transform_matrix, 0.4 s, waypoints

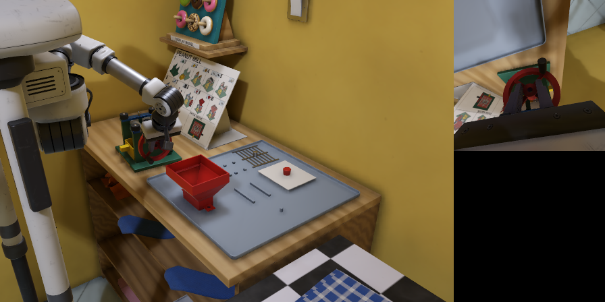R 568 129 104, 13 53 -84, -98 20 -2, 27. Base. Camera -77 -887 693, 61 65 -46, 73 -68 1
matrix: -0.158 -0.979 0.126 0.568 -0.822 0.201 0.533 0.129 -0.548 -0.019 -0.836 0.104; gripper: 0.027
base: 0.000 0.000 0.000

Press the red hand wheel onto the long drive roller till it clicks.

matrix: -0.170 -0.978 0.123 0.568 -0.819 0.209 0.534 0.137 -0.547 -0.010 -0.837 0.101; gripper: 0.000
